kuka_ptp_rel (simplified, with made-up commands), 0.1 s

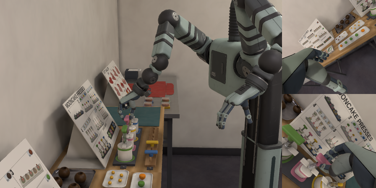R joints 129 -12 38 100 49 2 35, 528 -34 143, 1 1 -100, 94 -34 1, 14, tips 14 26 104, 20 52 106, 6 52 105, -8 37 47. L joints 157 10 -82 126 -62 -16 -48, 308 471 273, 0 0 -100, -100 0 0, 81, tips 13 10 103, 18 -89 104, 3 -89 105, -11 -90 102. Torso joints 806. Base. Camera 805 1329 625, -23 -94 -26, -97 25 -2

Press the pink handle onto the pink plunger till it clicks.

R: PTP_REL {A1 -0.60, A2 -0.20, A3 -0.26, A4 -0.14, A5 -0.09, A6 0.45, A7 0.18}
R: GRIP(0.3)
